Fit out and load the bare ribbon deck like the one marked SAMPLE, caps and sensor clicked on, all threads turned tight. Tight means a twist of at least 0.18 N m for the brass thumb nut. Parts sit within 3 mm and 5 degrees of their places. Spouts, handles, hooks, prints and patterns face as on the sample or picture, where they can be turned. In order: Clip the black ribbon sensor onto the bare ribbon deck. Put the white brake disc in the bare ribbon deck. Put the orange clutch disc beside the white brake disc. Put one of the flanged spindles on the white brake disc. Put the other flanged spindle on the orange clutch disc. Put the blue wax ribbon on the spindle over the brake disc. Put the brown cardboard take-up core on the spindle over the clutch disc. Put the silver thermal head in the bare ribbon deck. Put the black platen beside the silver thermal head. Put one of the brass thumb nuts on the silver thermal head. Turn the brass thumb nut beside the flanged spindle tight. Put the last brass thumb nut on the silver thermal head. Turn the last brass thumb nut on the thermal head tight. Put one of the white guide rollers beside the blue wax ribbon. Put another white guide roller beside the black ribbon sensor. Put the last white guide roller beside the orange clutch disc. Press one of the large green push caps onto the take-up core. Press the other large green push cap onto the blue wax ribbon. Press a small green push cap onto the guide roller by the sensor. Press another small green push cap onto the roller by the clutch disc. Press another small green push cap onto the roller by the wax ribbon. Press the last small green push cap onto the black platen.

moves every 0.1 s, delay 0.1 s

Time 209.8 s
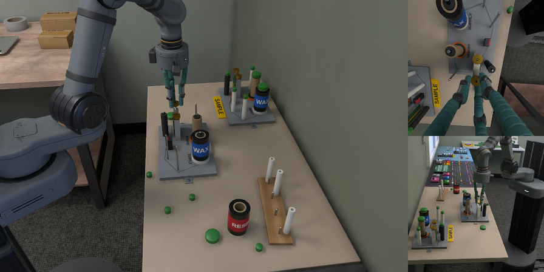C538 R476646482499600500441500419024e446544441

R500505500
R500505499
R500505500
R500504500
R500503500
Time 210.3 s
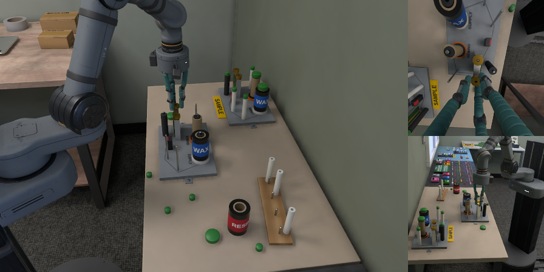C538 R476649482499600500441500419024e446545442

hold
hold
R500502500500521500500
R500502500500543500500
R500502500500552500500
R500501500500553500500
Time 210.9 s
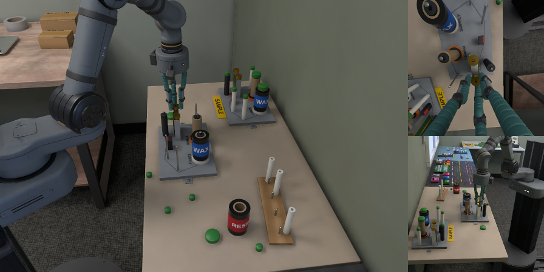C538 R476649482499600500410500457024e445544443

R501501500500554500500
R501501500500554500500
R501501500500553500500
R501501500500553500500
R501501500500553500500
